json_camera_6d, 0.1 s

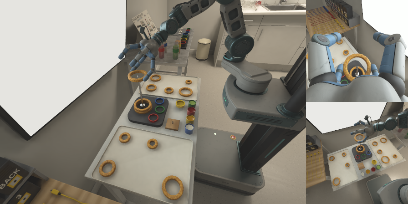R -95 -168 667, -66 75 -6, -14 -4 99, 132, tips 0 -70 158, 70 0 158, 0 81 157, -81 0 157. Base. Camera 632, -6 -74 -67
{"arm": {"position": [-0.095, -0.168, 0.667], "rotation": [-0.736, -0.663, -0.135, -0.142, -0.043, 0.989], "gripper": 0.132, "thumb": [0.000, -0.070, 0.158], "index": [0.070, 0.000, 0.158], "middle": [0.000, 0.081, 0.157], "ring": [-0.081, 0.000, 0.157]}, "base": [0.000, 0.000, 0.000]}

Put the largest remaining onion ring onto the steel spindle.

{"arm": {"position": [-0.091, -0.134, 0.700], "rotation": [-0.736, -0.664, -0.134, -0.142, -0.043, 0.989], "gripper": 0.117, "thumb": [0.000, -0.069, 0.158], "index": [0.069, 0.000, 0.158], "middle": [0.000, 0.072, 0.159], "ring": [-0.072, 0.000, 0.158]}, "base": [0.000, 0.000, 0.000]}
